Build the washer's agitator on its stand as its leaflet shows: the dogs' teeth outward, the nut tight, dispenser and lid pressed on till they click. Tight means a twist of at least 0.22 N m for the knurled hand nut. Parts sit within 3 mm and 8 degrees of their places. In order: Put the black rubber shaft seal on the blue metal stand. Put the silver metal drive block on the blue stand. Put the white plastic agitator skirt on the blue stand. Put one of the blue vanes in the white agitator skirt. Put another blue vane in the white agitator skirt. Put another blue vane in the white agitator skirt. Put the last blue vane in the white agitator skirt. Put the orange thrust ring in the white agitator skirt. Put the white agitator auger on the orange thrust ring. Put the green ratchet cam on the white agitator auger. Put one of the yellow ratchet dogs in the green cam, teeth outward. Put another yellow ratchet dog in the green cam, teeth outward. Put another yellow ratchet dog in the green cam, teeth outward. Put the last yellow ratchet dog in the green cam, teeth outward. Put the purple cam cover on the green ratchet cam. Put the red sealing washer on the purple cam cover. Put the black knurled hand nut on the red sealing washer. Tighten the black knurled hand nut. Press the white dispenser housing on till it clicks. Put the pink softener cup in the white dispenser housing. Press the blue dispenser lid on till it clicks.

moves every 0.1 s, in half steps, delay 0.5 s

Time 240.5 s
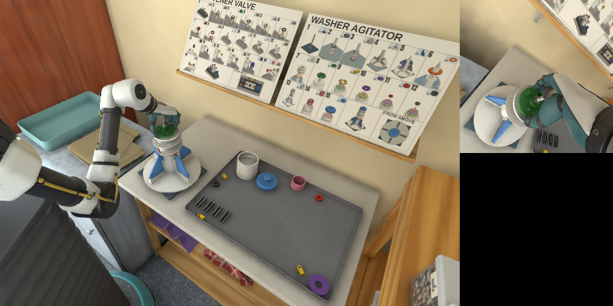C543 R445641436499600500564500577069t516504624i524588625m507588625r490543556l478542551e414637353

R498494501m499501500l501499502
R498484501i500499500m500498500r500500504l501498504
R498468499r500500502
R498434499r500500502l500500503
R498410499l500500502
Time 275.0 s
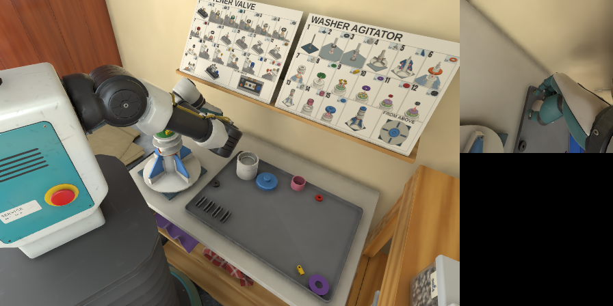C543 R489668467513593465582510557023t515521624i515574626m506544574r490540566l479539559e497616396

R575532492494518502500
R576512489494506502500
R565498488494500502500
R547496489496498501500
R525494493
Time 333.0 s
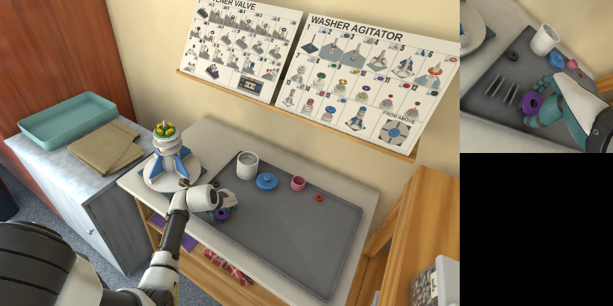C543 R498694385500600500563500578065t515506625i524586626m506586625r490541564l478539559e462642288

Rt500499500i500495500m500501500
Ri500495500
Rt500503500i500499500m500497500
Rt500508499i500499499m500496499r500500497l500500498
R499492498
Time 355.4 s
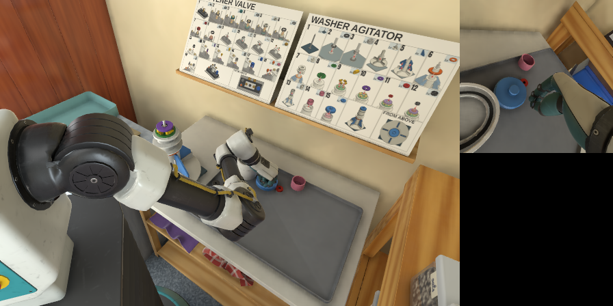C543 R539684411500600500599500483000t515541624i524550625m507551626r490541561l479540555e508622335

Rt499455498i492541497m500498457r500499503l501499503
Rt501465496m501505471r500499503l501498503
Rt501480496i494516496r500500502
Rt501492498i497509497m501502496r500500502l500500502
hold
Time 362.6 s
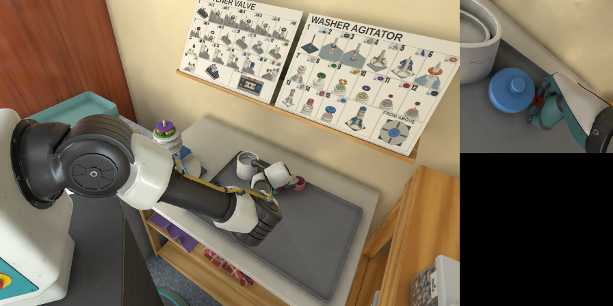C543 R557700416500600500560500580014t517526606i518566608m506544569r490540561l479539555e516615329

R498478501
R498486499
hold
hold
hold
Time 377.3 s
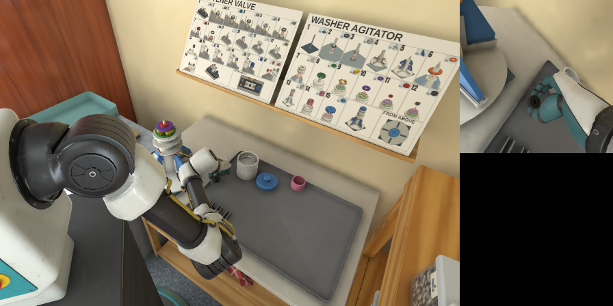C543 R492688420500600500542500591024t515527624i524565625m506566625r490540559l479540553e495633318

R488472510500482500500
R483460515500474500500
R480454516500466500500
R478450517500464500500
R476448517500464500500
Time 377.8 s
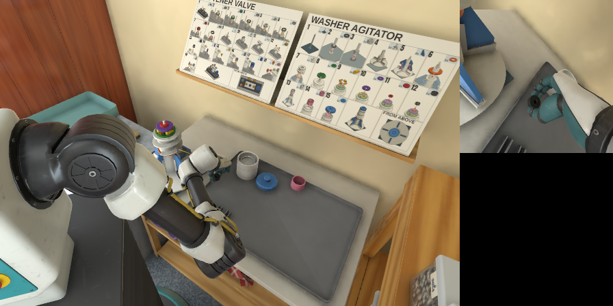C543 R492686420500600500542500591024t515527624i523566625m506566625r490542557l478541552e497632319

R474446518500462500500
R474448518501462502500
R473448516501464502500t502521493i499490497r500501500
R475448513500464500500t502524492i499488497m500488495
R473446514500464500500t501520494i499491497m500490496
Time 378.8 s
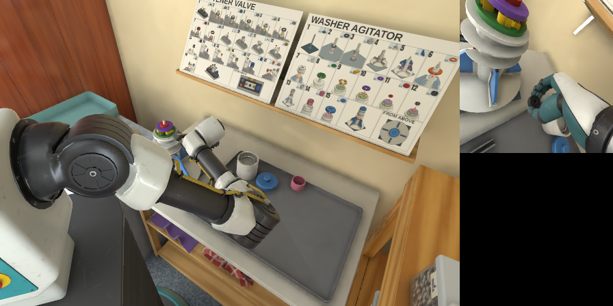C543 R482663428501600500483500599024t515527624i524566625m506566625r490543556l478542551e515616329

R470450510498464501500t502521494m499489496r500500499
R470450510500464500500t502520494i498491497
R469450509500464500500
R467448507500464500500
R467450507500464500500
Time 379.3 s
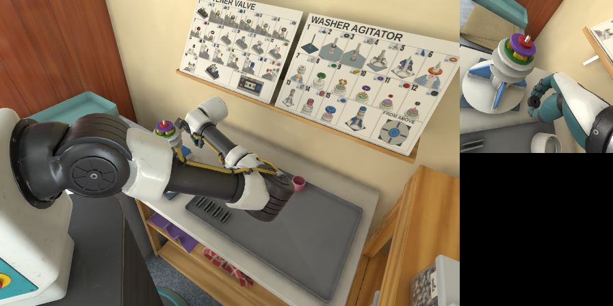C543 R475650431500600501451500587024t515527624i524565625m507566625r490543556l478542551e522604338

R467452507500464500500
R464452506500462500500
R462452506498462501500
R462454504498464501500
R459456503500464500500
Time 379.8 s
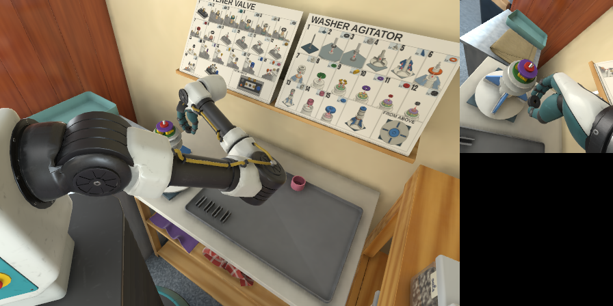C543 R467637434500600500425500566024t515527624i523566625m506566625r490543556l478542551e517605348

R455462502500464500500
R452470501500464500500
R456490498500466500500
R461512494500470500500
R476528494500480500500
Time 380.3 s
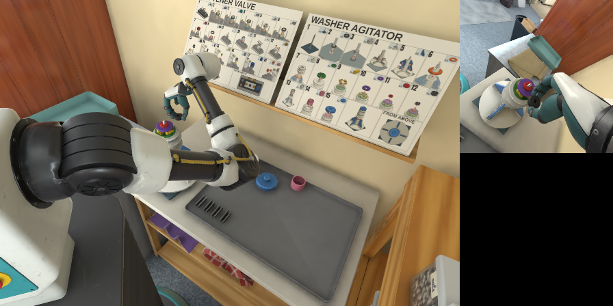C543 R458625436500600500407500536024t515527624i523566625m506566625r490543556l478542551e504611362

R491532496500490500500
R499520496
hold
hold
hold
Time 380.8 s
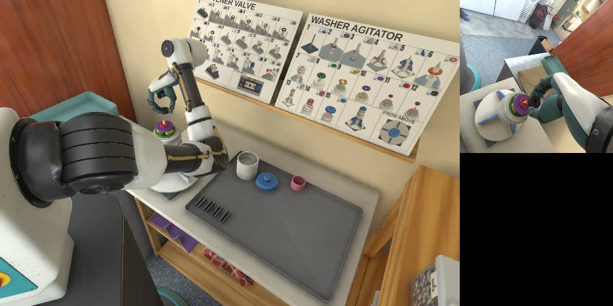C543 R446621436500600500400500505024t515527624i523566625m506566625r490543556l478542551e486615373

hold
hold
hold
R499496496
hold
hold
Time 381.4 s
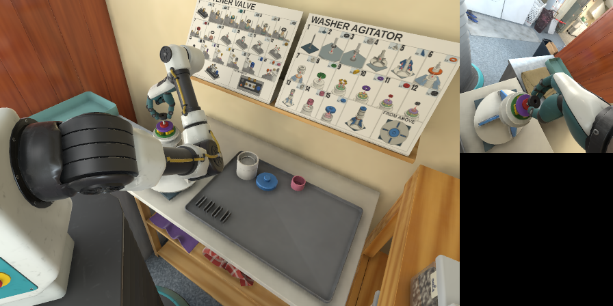C543 R445626436500600500400500500024t515527624i523566625m506566625r490543556l478542551e484617372

hold
R499502498
R499506498
R499508498
R498506499
R498504499
R497504497
R499504496
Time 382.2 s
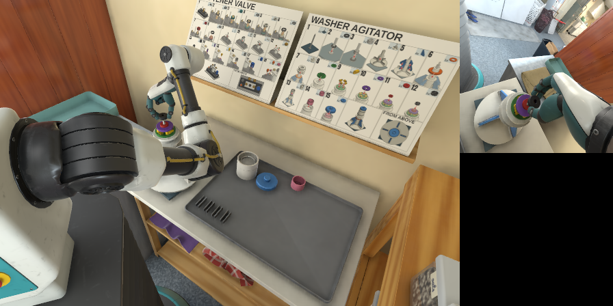C543 R446626436500600500400500500024t515527624i523566625m506566625r490543556l478542551e484617372

R499504496
R499504498
R499502498
hold
Rt502521493i499490497m500488495
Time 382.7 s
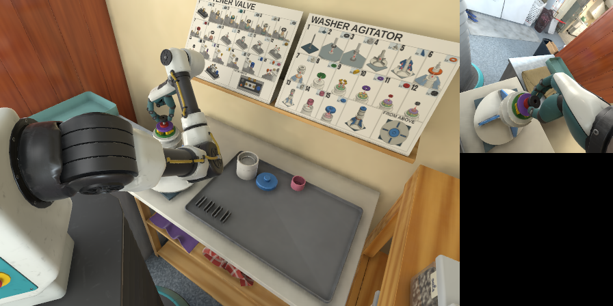C543 R446629436500600500400500500024t515527624i523566625m506566625r490543556l478542551e484618371

Rt502520494m500489495
Rt503522493i499489497m500488495
Rt503526491i498487496m499486494
R501496498t503527490i498486496m499485494
R504496499
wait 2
R501498498501540498500t503531488i498482494m500482492
R501498498501582498500t505540481i497477491m500477489
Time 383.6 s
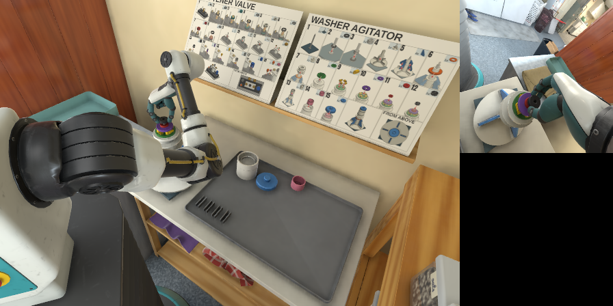C543 R445630436500600500400500500024t515527624i523566625m506566625r490543556l478542551e483619371

R503498495500598500500t504541480
R501498496500598500500m499476488
R501498496500596500500i497477491
R501498496502596499500
R501498496501592498500t506541480
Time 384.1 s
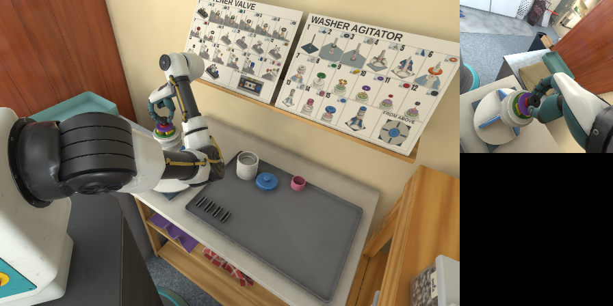C543 R446630436500600500402500519023t516528624i524566625m506567625r490543556l478542551e485619369

R499498496499588498500
R499498496499586498500
R499498496499586498500
R499498496498588499500
R499498496498592499500t507541479
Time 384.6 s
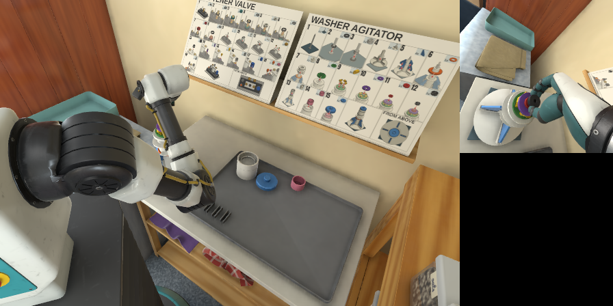C543 R445630436499600501453499588023t515529624i526565625m509568625r490543556l478542551e480631357

R499498496499596498500
R499498496499598498500
R499498496499584498500
R499496496499546498500
R499496496499514498500t507541479
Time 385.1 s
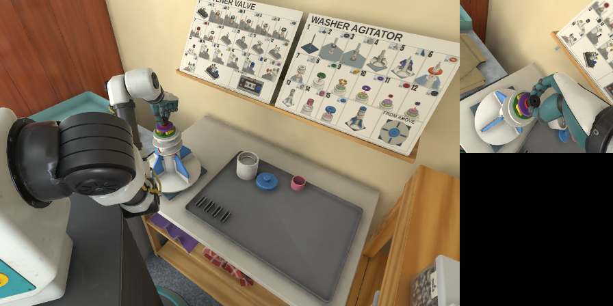C543 R445630436499600500531500595023t515528624i526565625m510567625r490543556l478542551e444636355

hold
hold
Rt504527490i496486496m497484494
R499498496500494500500t500505499i499498499m499497499
R499498496500460500500t499498500i500501500m500502500
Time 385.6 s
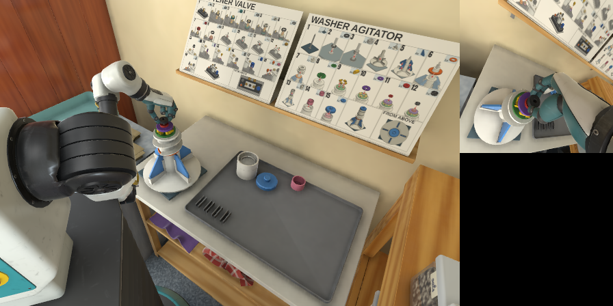C543 R445630436500600500582500557023t516528624i526565625m510567625r490543556l478542551e428631359

R499498496500422500500t499496500i501503500m501504500
R499498496500404500500t498493500i500506500m501507500r500499501l500499501
R499498498500400500500t498493500i499506500m499506500r500499502l501497503
R500496500502404499500t498497500i498505500m498503500r500499505l501497504
R500494500502408501500t499500500i498500500m497499500r500499504l500499504
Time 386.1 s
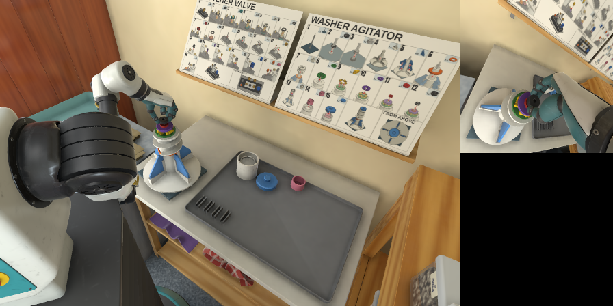C543 R445630436500600500580499560025t518527624i525567625m509567625r490543556l478542551e428630358

R499494498501410502500r500499506l500500503
R497494497501410502500m499498500r500499505
R497494497501412502500i500499500r500499505l501500502
R497494497501412502500r500500502
R495496497501408502500r500500501l500500502
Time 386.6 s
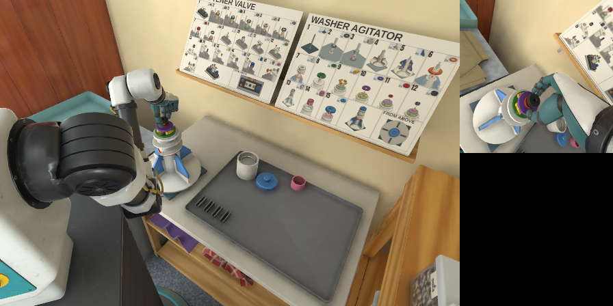C543 R446631436501600500509500600040t515520624i525574625m508575625r490541559l478539554e445636355

R496496499501404502500r500500501l500500502
R498494501501402502500t500505500m500495500l500499502
R498494501501400502500
R496492499501412502500m500500499
R495494497499448502500t500504500m500501499
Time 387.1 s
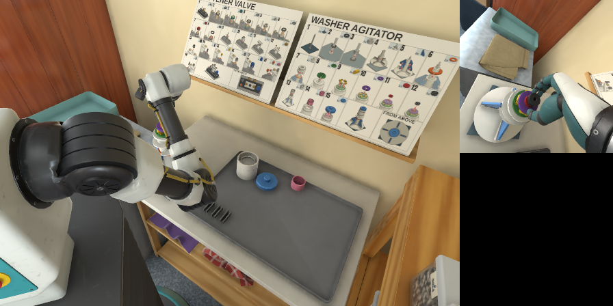C543 R446631436501600500434501575037t515521624i524573625m507572625r490540565l479540557e480630358

R499494496501494502500t500504500
R501496496500546500500
R500496494500582500500t500506498i500496499m500497499r500500499
R496496495500596500500t502520493i499488497m500489497r500500497l501501498
R495496497502598501500t504534484i498480494m499481493
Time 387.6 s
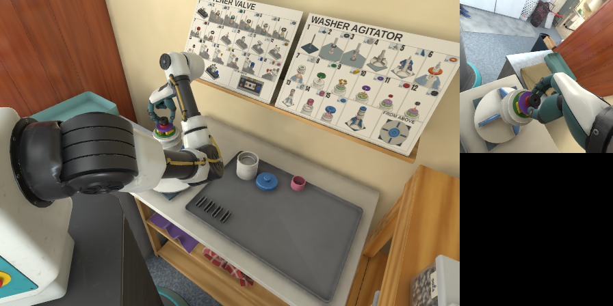C543 R446630436501600500400501502031t515526624i524572625m506571625r490540566l478539559e484619370

R495496497502596501500t505539480i497477493m499477491r500500497l501501497
R496496499502592499500i497479493m499479491r500500497
R496496501499590498500i496478493r500500497l501500498
R496496501499588498500i496479494m499480492r500500497l500500498
R496496501499586498500t505536482i496480494m499481493r500500497l500500498
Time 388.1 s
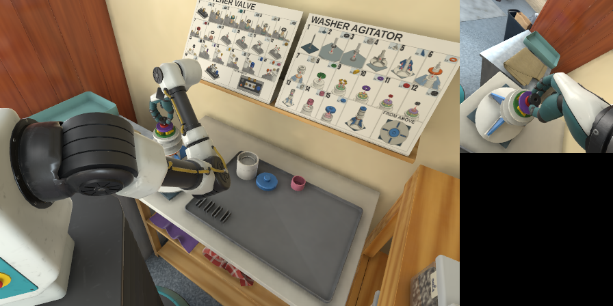C543 R446630436500600500417501556024t515531623i524570625m507571625r490540565l479539558e488623362

R498496501499584498500t505535483i497482494m500483493l500500498
R500498500499588498500t504532486i498483495m500484494r500501497l500501498
R500498500499594498500t503530487i498484495m500486494l500501498
R498498501499598496500t502528488i498486496m500487495l500501498
R499498502499598496500t502526489m500488495r500501499
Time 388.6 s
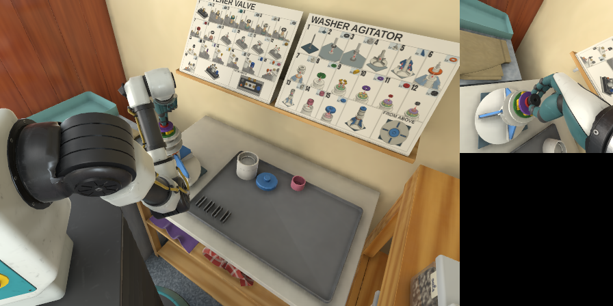C543 R445630435499600500486500599022t515532623i524569625m506569625r490540560l479540555e463636355

R500498500499576498500t502525490i497487496m500489496l500501499
R502496499499536498500i497488496r500501499
Rt502528489i497487496m500488496r499501499
Rt503530487m500487495r499501499
R501496498t503532487i498486496
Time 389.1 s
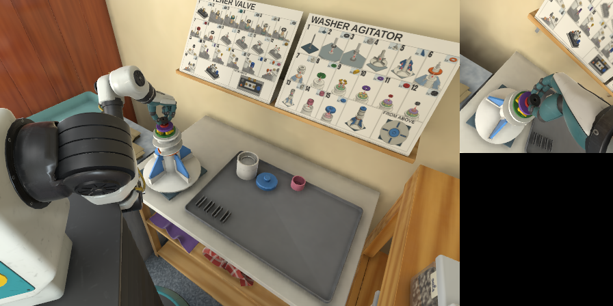C543 R445630435499600501565500576023t516531624i525568625m506568625r490541557l478541552e433634355

Rt501517495i499493498m500493498
R501496498500500500500t500499500i500499500m499500500r501500500
R501498498498480501500t500498500i500502500m500502500
R501498498498440499500t500496500i500504500m500504500
R501498498499412498500i500504500m500504500
R501496496500402500500i500502500m500502500
R499496496500402500500i500499500m500499500
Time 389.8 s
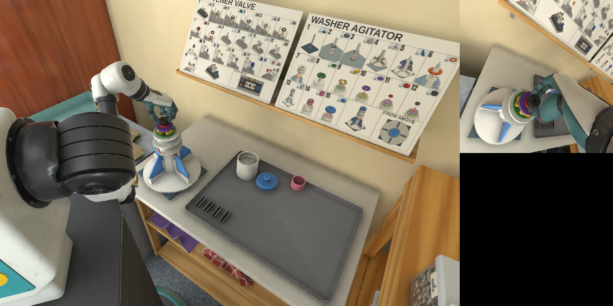C543 R445630436500600501582499557023t516530624i524568625m506568625r490542556l478542551e428631358

R498498499500406500500t499497500i500499500m500499500r499499502l500499501
R498498499500410500500r500498506l501498505
R498496499500412500500m500501500l500498504
R497496497500410500500r500499504
R497496497500410500500r500500502l500500502
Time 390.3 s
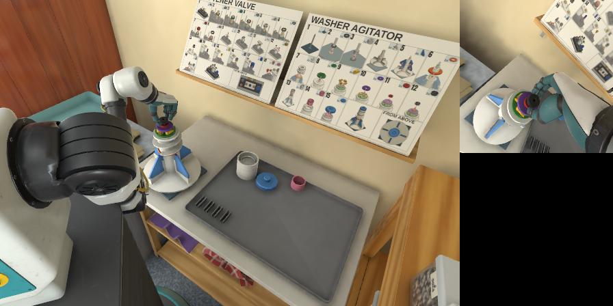C543 R446630436500600500542500591032t516525624i524572625m506572625r491542556l478542551e438635355

R497498497499408502500r500500502
R498498499499404502500
R498496499499402502500t500502500i500498500m500498500r500500503l501499503
R498494501499400502500t500504500i499500500m500496500
R498494501501402502500m500496500
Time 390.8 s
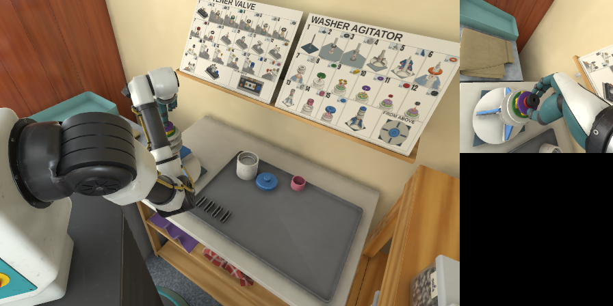C543 R446630436501600501462500592035t515522624i524571625m506572625r491540562l478540555e470634356

R498494499501428502500t500504500i500501500m500501500l500500501
Rt500503500
R499496496500520500500t500503500
R500496494500566500500t500503500
R498496494500592500500t500505499i499497500m500496499
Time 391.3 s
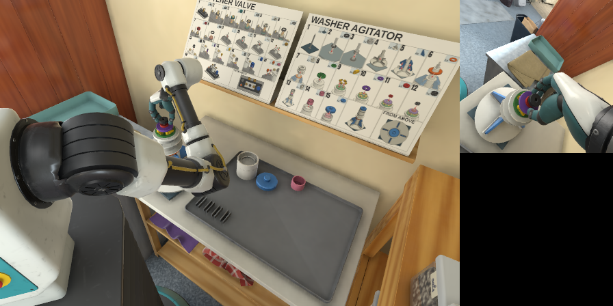C543 R446631436501600500408501539034t515523624i524571625m506572625r491540565l479539558e487621365

R496496495500598500500t502519494i499489498m500489497r500500498l500501498
R495498497502596499500t504533485i498481495m499481493r500500497l501500497
R496498499502594499500t505539480i498478493m499478491
R496498499502592499500r500500497l501500498
R496496501500588500500t505539479i497478492m500479491r500500497l500500498
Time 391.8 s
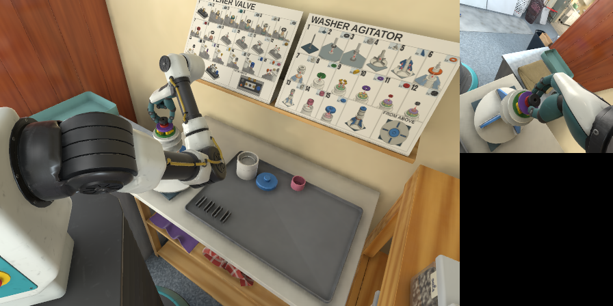C543 R446630436501600500402501522029t515528624i524572625m506572625r490540566l479539559e487620366

R496496501500588500500t505538480i496479493m500480492l500500498
R496498501499586498500t505536482i496481494m500481492r499500497l500500498
R498498501499586498500t504534484i496482494m500483493l500501498
R499498502499590496500t504531486i497483495m500484494r500501497l500501498
R499498502499596496500t503529487i497484495m500486494l500501498
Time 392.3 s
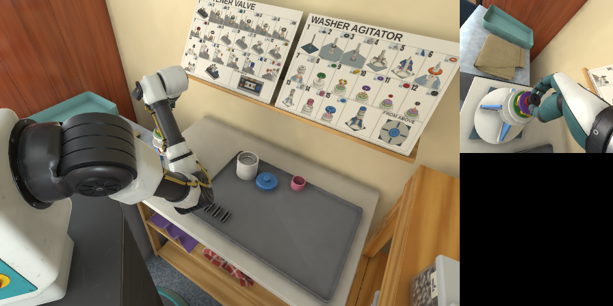C543 R446631435500600501455499589022t515532623i525569625m505569625r491540563l479539556e475633356

R499498502499596498500t502528488i498485496m500487495r500501498l500501498
R499498502499590498500i498486496r500501499
R500498500499558498500r499501499l500501499
hold
hold
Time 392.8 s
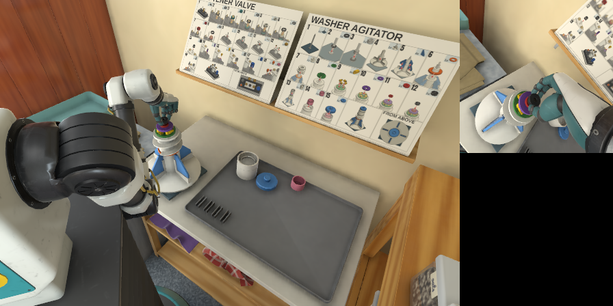C543 R445630435499600501534500594023t516531624i524569625m506568625r490540559l479540553e440636354

Rt502530487i497486496r500502499
Rt501524491i498489497m500490496r500501499
Rt500508498i499496499m500496499r500500499
R502496499498494499500t500499500i500501500m500501500r500499501
R502498499498460499500t500497500i500503500m500503500
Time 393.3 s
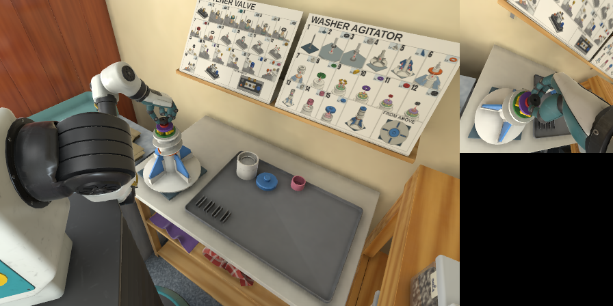C543 R445631436500600501582499557023t516530624i524568625m506568625r490542557l478541551e428631358

R501498498498422501500t500497500i500505500m500505500
R503498495500404500500i500504500
R501496498502400499500i500499500m500501500
R498496499500404500500m500498500
R498496499500408500500t500498500i500498500m500498500
R498498499500410500500t500497500m500499500r500499502l500499501
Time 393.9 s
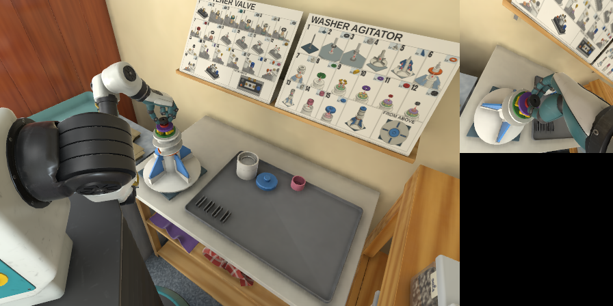C543 R445630436500600500576500565028t517527624i524570625m506569625r490542557l478542551e429632357

R497498497500410500500
R497496497500410500500l500500501
R497496497498410501500l500500501
R498496499498408501500
R498496499499404502500
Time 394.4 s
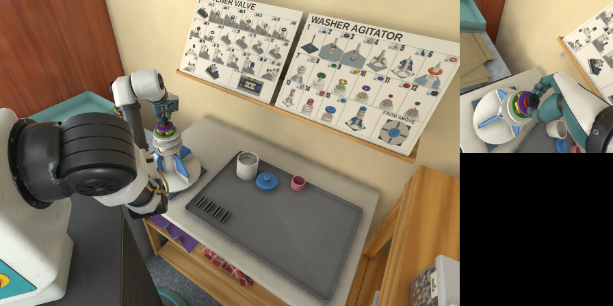C543 R446631436500600500501500600031t516525624i524571625m506571625r490542557l478542551e452637355

R498496499499400502500t499504500i500501500m501501500r500499507l501498507
R498496501501400502500
R498494501501412502500
R498494499501448502500t500503500
R498496499501494502500t500503500
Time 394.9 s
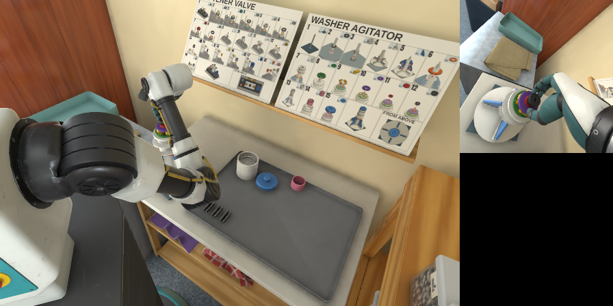C543 R446631436501600500434501575034t516523624i524572625m506571625r490541559l478541552e484627359

R501496496500546500500
R500496494500582500500t500504499i499497500m499498500
R498498494500596500500t502518494i498490498m499491497r500501498l500501498
R495498495500596500500t504533486i498482496m499483494r500500497l501500497
R495498497500596500500t505538480i498478493m499479491l501501497
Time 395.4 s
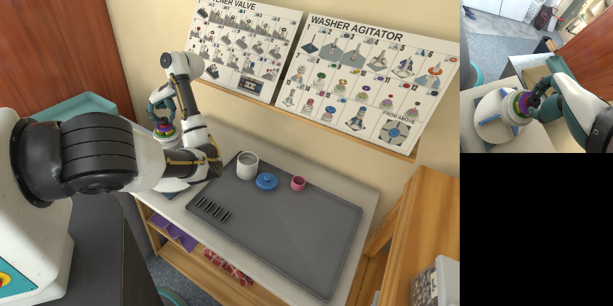C543 R446631436500600501400500500031t515527624i524573625m507572625r490540566l478539559e483619371

R496496499502592499500t505537481m500481492r500500497l501501497
R496496499502590499500t506539480i497478493m500480492r500500497
R496496501500588500500i496479493m500480492l500500498
R496496501499586498500t506538480r500500497l500500498
R496496501499586498500t505536482i496481494m499482493l500500498
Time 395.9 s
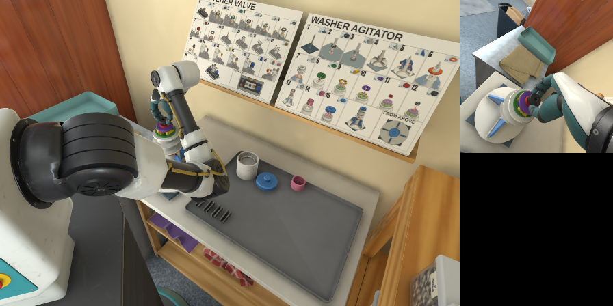C543 R446631436500600500422500563024t515532623i524570625m506570624r490540564l478539558e487626360

R498498501499588498500t504534484i497483495m499484494r500501497l500501498
R498498501499592498500t504533485l500501498
R499498502499596496500t504531486i497484495m500485495
R499498502497600497500t504530487m500486495r500501499
R501496502499576498500i497485495m500487495l500501499
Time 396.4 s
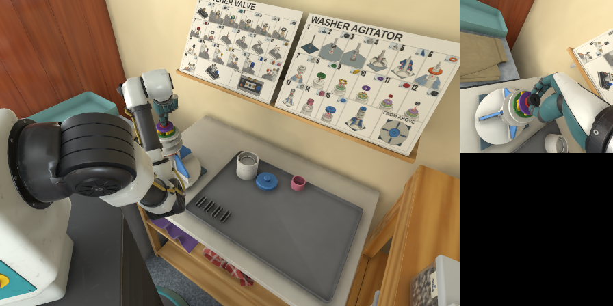C543 R446631435499600500494500600022t515531623i525569625m506569624r490540560l479540554e456637354

R500496500499538498500t503529488i497486496
R502496499r499501499
Rt503529488
Rm500488495r499501499
Rt501515495i499493498m500494498
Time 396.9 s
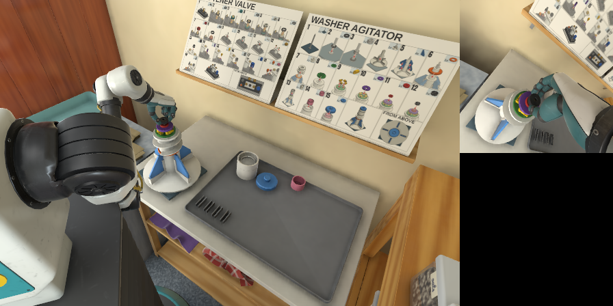C543 R445631435499600500572500570023t516531623i524569625m506568625r490541557l478541552e430632357

Rt500500501i500499500m500499500r501500500
R501498498500478500500t500498500i500502500m500502500
R501498498500440500500t500497500i500505500m500505500
R501498498499412498500t500498499i500505500
R501496498499402498500i500502500
R499496498500402500500i500498500m500499500
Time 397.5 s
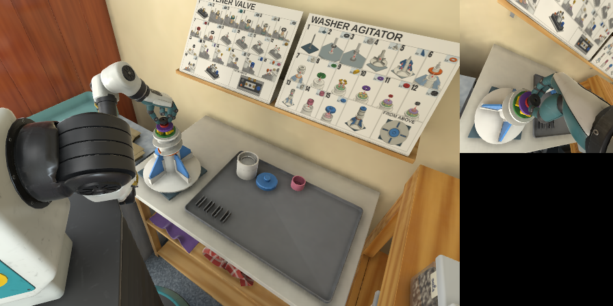C543 R445631436500600501583500556024t515530624i524569625m506568625r489543556l478542551e428631358

R498496499500406500500i500497500m500498500
R497496497500412500500
R497496497500414500500t499496500r500498503l500500502
R499498496500412500500i500501500r500497503l500500503
R499498498499410502500
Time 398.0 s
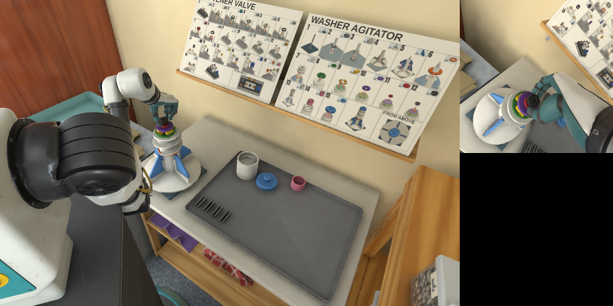C543 R446631436500600500533500594033t516525624i524573625m506573625r491542556l478542551e438635355

R498498499499410502500r500500502
R498496499499408502500i500499500l500499501
R498496499499404502500t500501501m500501501r499501506l501497505
R498494501501400502500t500509501i500496501r499500506l501497506
R498494501501400502500t500505500i499498500m500497500l501498504
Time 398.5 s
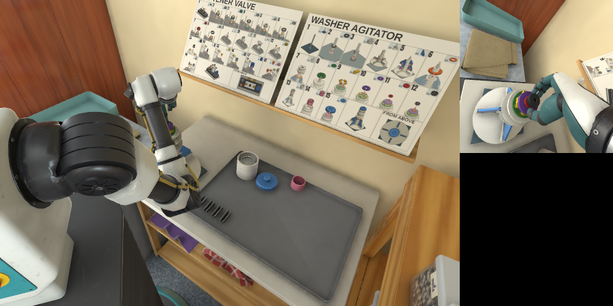C543 R446631436501600501454500589034t515522624i524572625m506571625r491540559l478542553e470634356

R498496501501430502500t502519495i499491498m500490497r500501500l501500500
R498496499500470500500t503530487i498484495m499483493r500500497l500500497
R499496496500522500500t504537482i498480493m499481492l501500497
R499494496500568500500r500500497
R498494494500592500500t504538481i497477492m500479491r500500497l501501498
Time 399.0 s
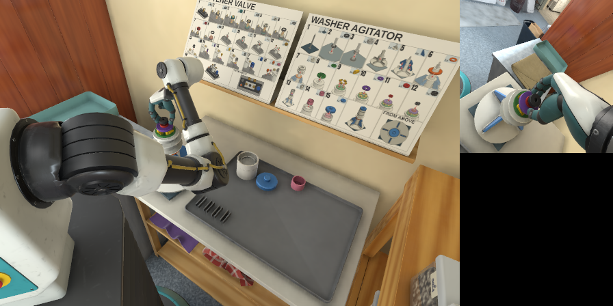C543 R446631436501600501402501522031t515525625i524571626m506572626r490540565l479539559e487622365

R498496494500598500500l500500498
R497496497500598500500t504536482r500500497l500500498
R497496497500596500500t504534484i496479493m499479492l500500498
R497496497502592499500t504532486i496481494m499481493r500501497l500501498
R498496499501588498500t504530487i496483495m499483493l500501498
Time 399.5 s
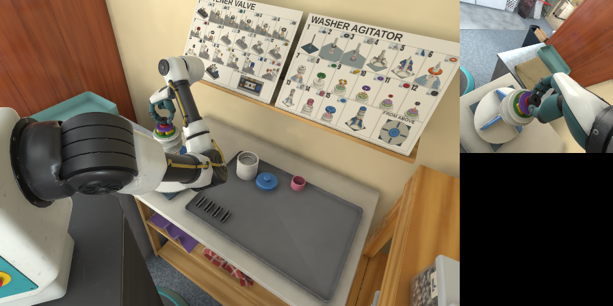C543 R446631436501600500405500531023t516531623i524568625m505568624r490540562l479539556e487621366

R498496499499586498500t503527489i497484495m499484494
R498496499499586498500t503525490i497484495m499485494r500501499l500501499
R498496499499586498500t502524491i498485496m499486495l500501499
R498496499498590499500m499487495r500501499
R498496499498596499500i498486496r499501499
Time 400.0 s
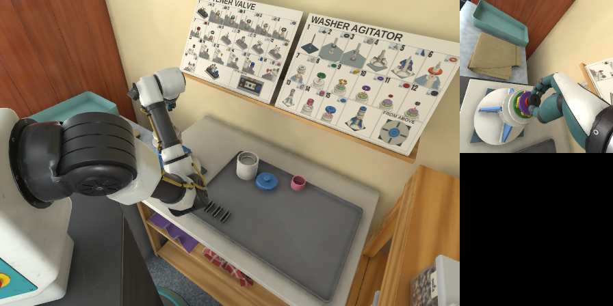C543 R446631436499600501462499593023t515530623i524568625m507568625r490540558l479540553e475633356

R498496499499598498500
R498496499499592498500t501524491i498487496m500488496r500501499
R499496498499558498500
R499496498499522498500
hold
